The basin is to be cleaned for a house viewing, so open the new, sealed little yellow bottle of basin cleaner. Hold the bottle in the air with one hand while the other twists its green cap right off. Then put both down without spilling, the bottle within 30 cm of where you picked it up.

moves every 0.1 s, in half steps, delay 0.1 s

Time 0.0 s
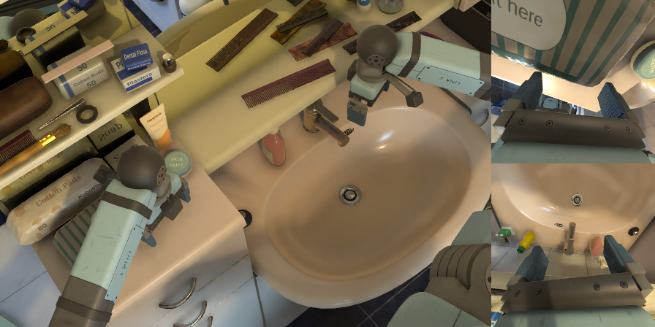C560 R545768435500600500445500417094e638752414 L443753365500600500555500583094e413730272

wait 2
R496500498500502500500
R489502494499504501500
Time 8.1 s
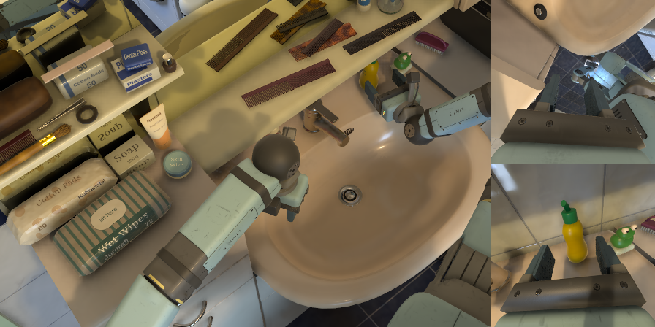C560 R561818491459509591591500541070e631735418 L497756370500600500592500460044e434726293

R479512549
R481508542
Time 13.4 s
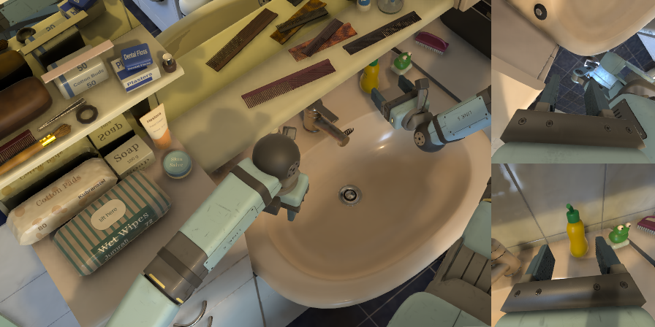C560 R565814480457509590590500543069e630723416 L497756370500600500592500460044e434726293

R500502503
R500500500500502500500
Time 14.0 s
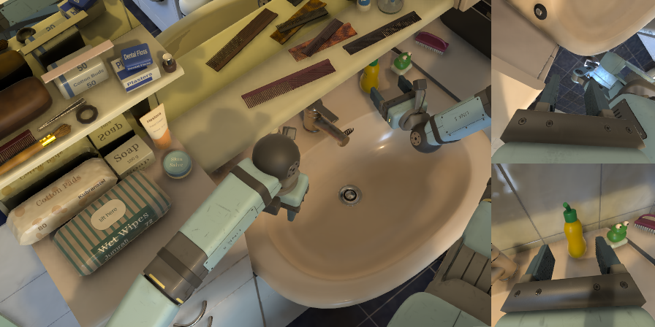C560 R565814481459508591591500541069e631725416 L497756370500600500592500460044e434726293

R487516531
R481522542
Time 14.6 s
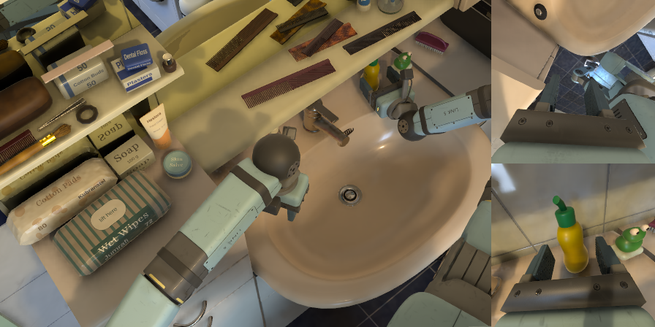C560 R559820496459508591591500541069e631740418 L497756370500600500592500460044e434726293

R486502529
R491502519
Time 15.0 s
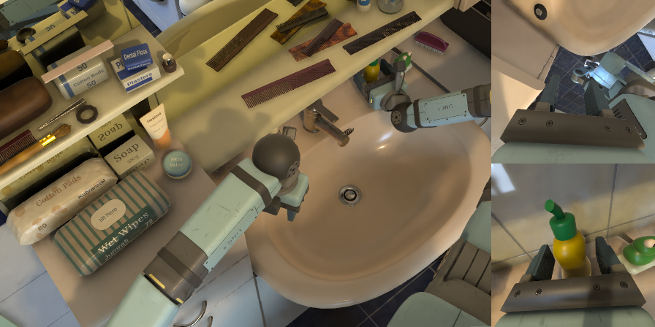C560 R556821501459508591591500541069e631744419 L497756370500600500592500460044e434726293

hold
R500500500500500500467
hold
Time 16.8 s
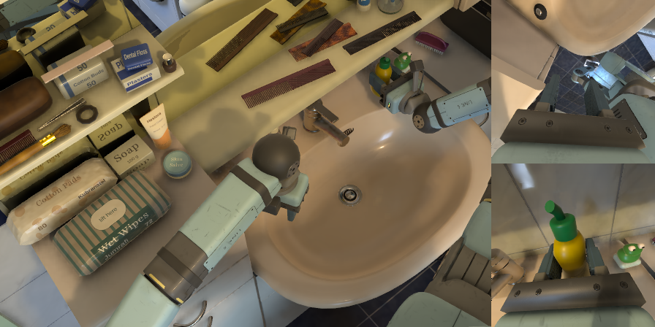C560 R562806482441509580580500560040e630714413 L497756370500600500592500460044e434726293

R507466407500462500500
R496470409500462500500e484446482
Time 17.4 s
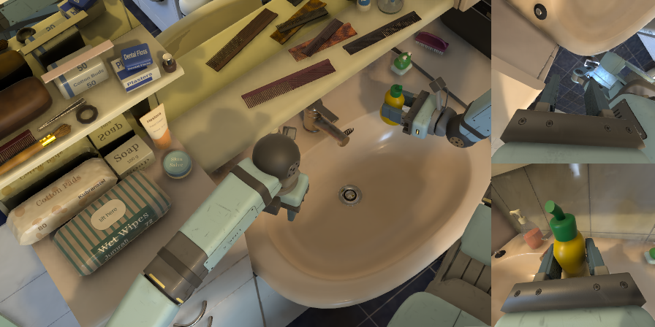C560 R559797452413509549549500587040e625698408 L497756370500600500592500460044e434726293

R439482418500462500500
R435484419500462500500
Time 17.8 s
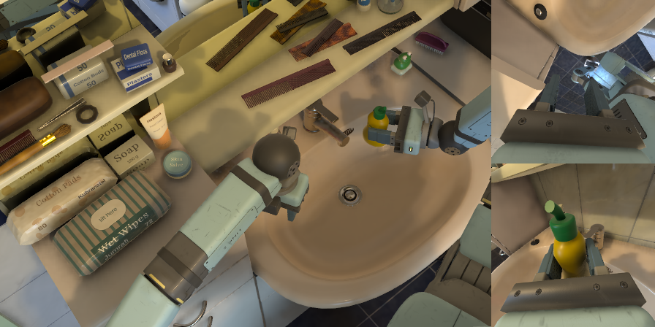C560 R545793434403509524524500597040e623695408 L497756370500600500592500460044e434726293

R433484418500462500500e485498508
R436484418500462500500e488502508
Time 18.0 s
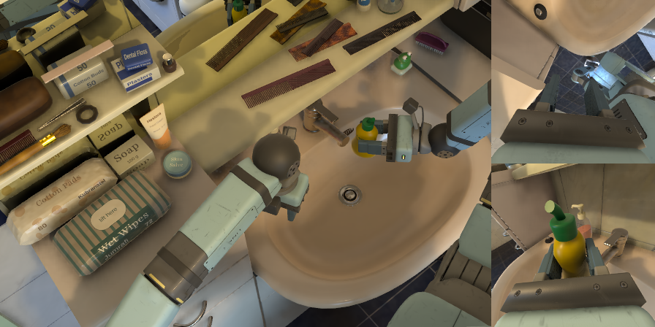C560 R540791427401509513513500599040e622695408 L497756370500600500592500460044e434725293

R436484418500462500500e485506511
R436484418501464501500e485510513
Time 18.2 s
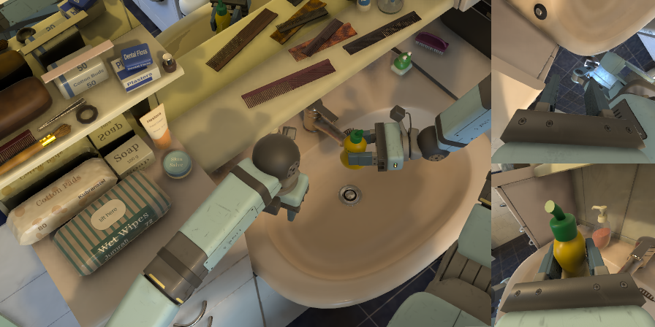C560 R533789418400509499499500600040e620695409 L497756370500600500592500460044e434725293

R436484418500464500500e485514516
R437482419500462500500e481516520
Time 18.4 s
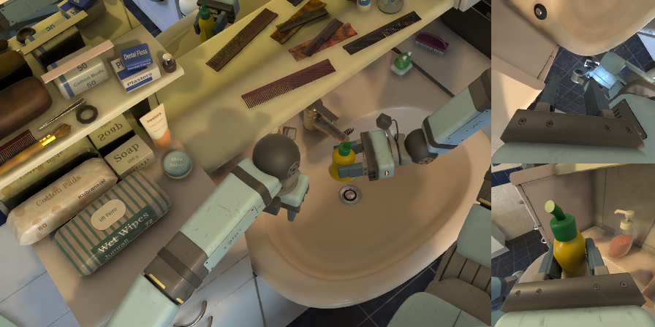C560 R524787407402509482482500598040e618697411 L497756370500600500592500460044e434726293

R439482421500462500500e475520523
R439484421500464500500e473526527
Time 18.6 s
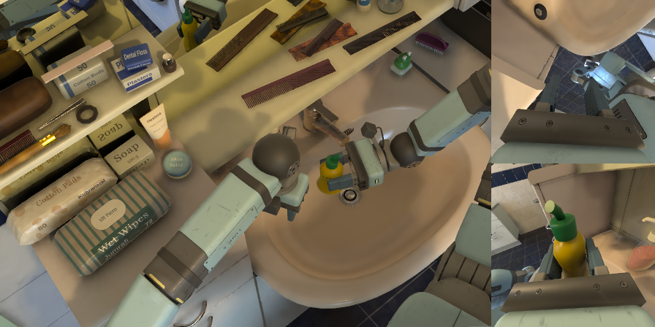C560 R517785398406509468468500595040e615698414 L497756370500600500592500460044e434726293

R437484419500464500500e466528531
R439482421501464501500e450524532
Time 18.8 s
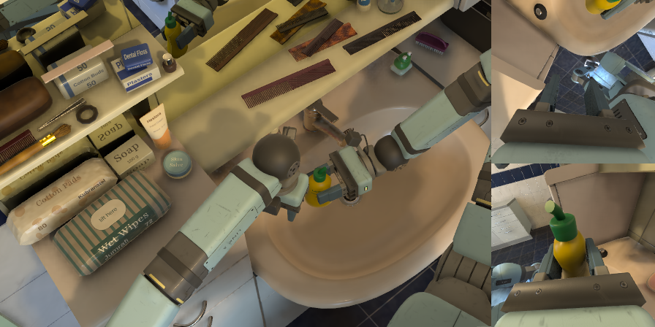C560 R510784389411509455455501589040e612701417 L497756370500600500592500460044e434725293

R441484424501464501500e436516531
R447484429500468500500e428506525
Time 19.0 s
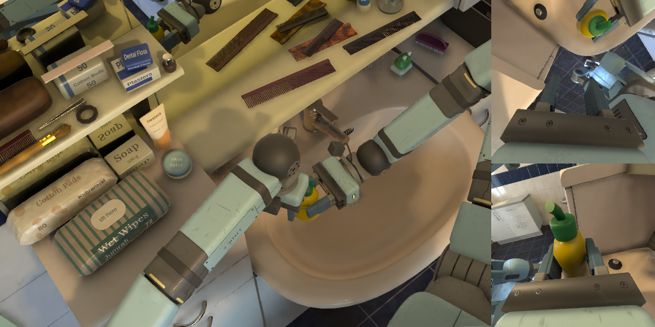C560 R505782382416509446446500584040e609703419 L497756370500600500592500460044e434725293

R455486441500474500500e427498518
R468490459499480501500
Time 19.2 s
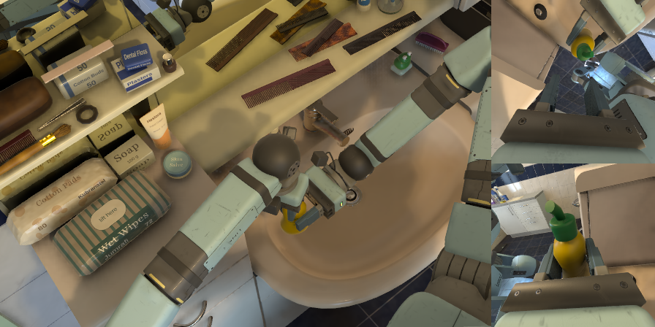C560 R498780372425509434434500575040e596703423 L497756370500600500592500460044e434726293

R480494475499488501500
R489496488500494500500
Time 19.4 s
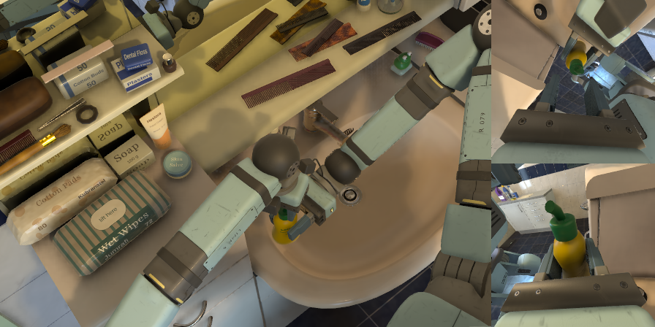C560 R495780368430509429429500571040e592702423 L497756370500600500592500460044e434725293

R496498496
R499498499
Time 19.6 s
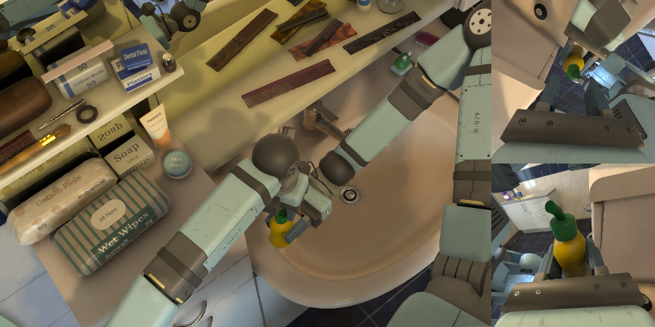C560 R494779367431509428428501569040e591702423 L497756370500600500592500460044e434725293

hold
hold
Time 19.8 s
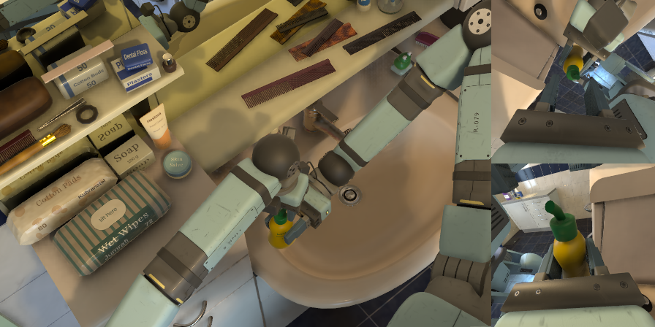C560 R494779367431509428428500569040e591702423 L497756370500600500592500460044e434726293

hold
L500510500
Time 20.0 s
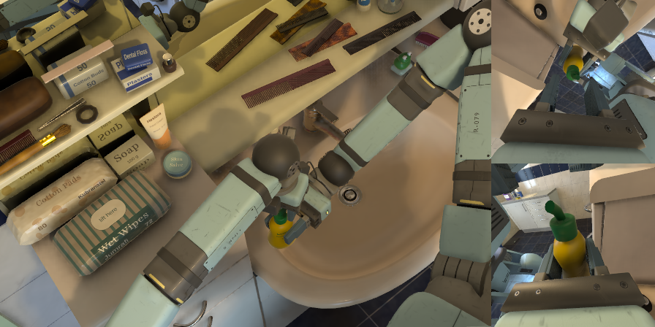C560 R494779367431509428428500569040e591702423 L497756370500600500592500460044e434726293

L500522500
L500538500
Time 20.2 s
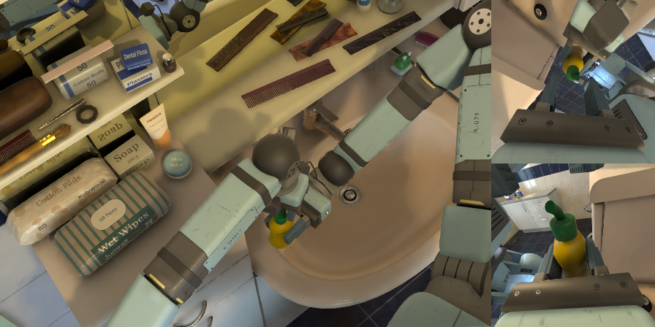C560 R494779367431509428428500569040e591702423 L497758370500600500592500460044e434727293

L500548500
L499542499
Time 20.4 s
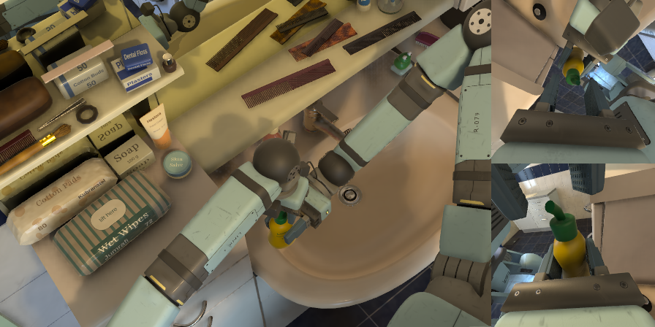C560 R494779367431509428428500569040e591702423 L497763370500600500592500460044e433729293

L500526500
L500512500
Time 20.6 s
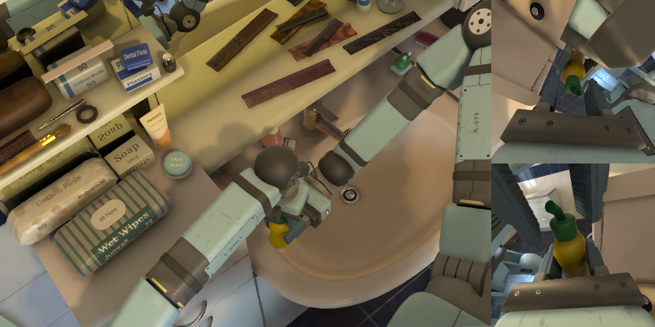C560 R494779367431509428428500569040e591702423 L497767370500600500592500460044e433731293

L500504500
hold
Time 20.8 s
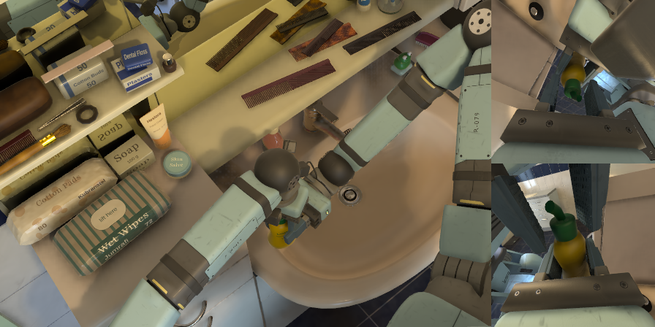C560 R494779367431509428428500569040e591702423 L497768370500600500592500460044e433731293

L500500500500500500474
hold
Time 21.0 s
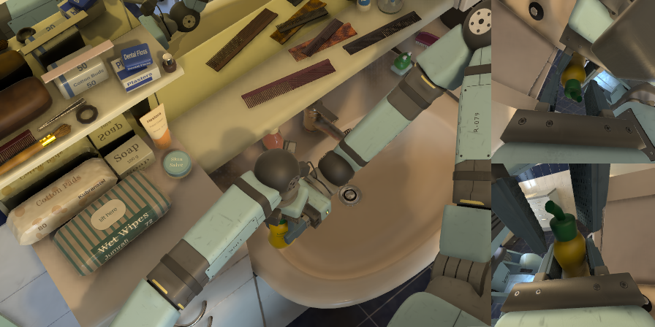C560 R494779367431509428428500569040e591702423 L497768370500600500592500460044e433731293

hold
hold
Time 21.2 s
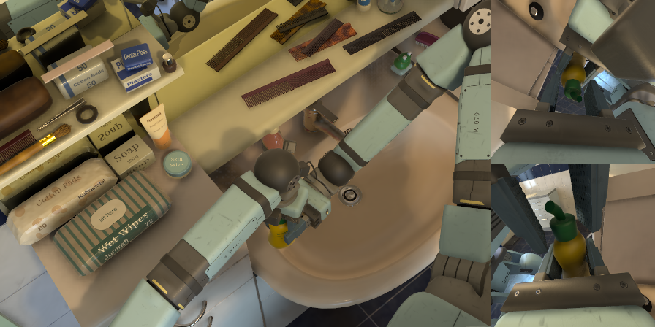C560 R494779367431509428428500569040e591702423 L497768370500600500592500460025e433731293

hold
hold
L500500500500500500491
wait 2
L500500500500486500500
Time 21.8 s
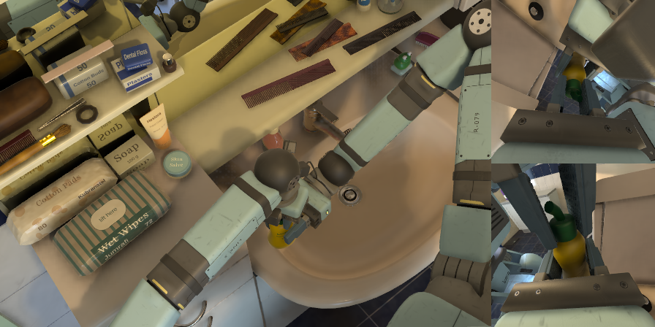C560 R494779367431509428428500569040e591702423 L497768370500600500592500460025e433731293

L500500500500466500500
L499498501500442500500
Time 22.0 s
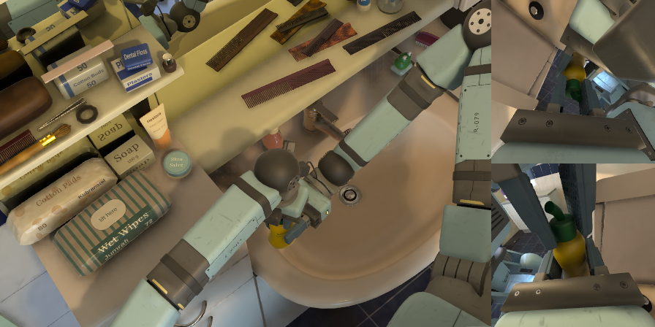C560 R494779367431509428428500569040e590702423 L497768370500600500593500463025e433731293

L499498501500420500500
R500500500500506500500 L500498500501406501500
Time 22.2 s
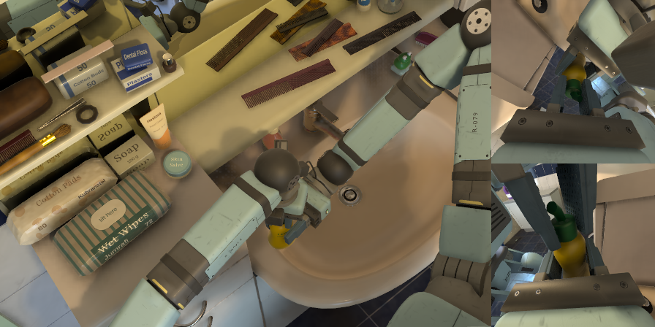C560 R494779367432509427427500568040e590701423 L497768370500600499599500489025e433730293

R500500500 L500498500501400501500
L500498500500400500500
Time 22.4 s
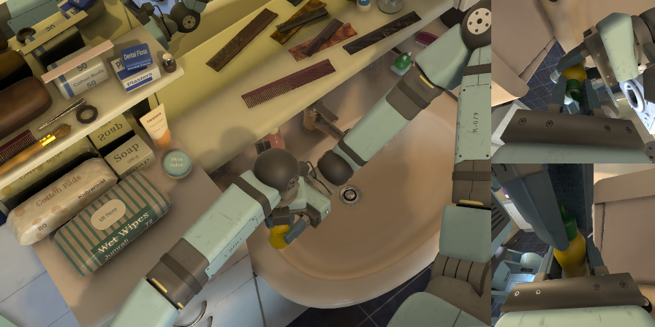C560 R494779367431509428428500569040e590702423 L496768370500600500599500517025e433729293

L500498500500402500500
L500498500500400500500
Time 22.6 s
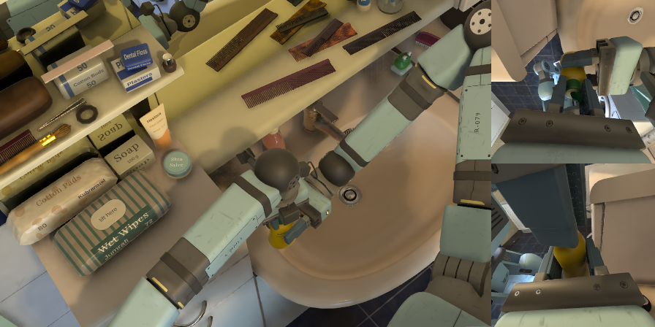C560 R494779367430509429428500570040e591702423 L497768370500600500580500560025e433727293

L500498500500400500500
L500498500500402500500
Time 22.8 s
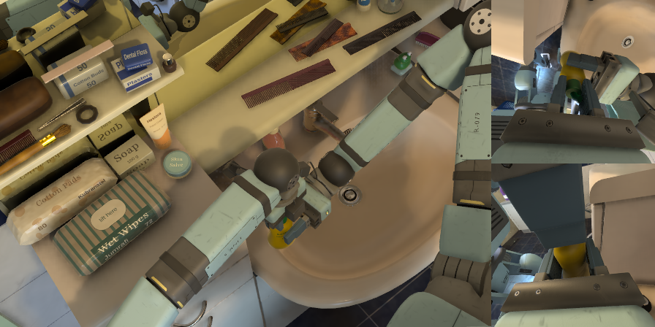C560 R494779367431509429428500570040e591702423 L497768370500600500551500586025e433725292

L500498500501400501500
L500498500500400500500
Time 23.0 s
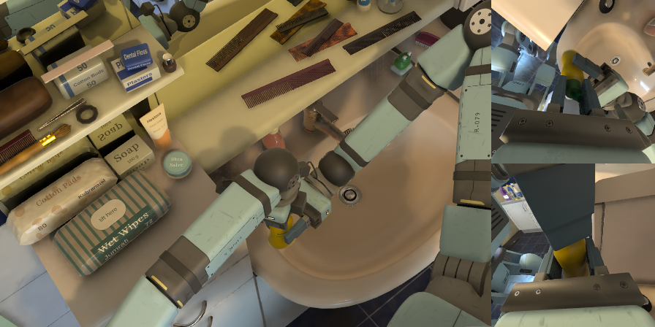C560 R494779367431509429428500570040e591702423 L497768370500600500525500597025e434725292

L500498500500400500500
L500498500500402500500
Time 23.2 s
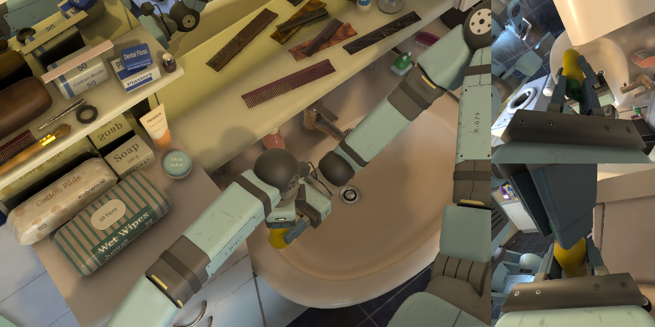C560 R494779367431509429428500570040e591702423 L497768370500600500487500599025e434723292

L500498500500402500500
L500498500500400500500
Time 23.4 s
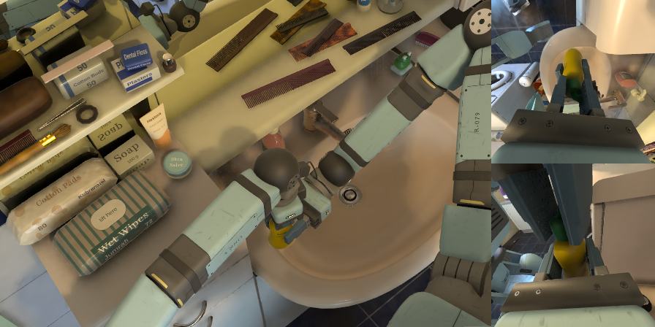C560 R494779367431509429428500570040e591702423 L497767370500600500443500582025e435719291

L500498500500400500500
L500498500500402500500e509470495
